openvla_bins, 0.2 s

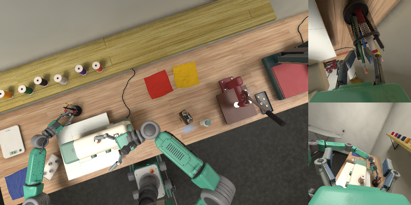R -206 206 695, -89 45 4, -45 -89 5, 116. L -542 83 1121, 47 -62 62, -74 -67 -11, 24. Base. Camera 1241, -1 -10 -99

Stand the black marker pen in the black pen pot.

128 128 128 128 128 128 255 128 128 127 128 128 128 70 128 128 128
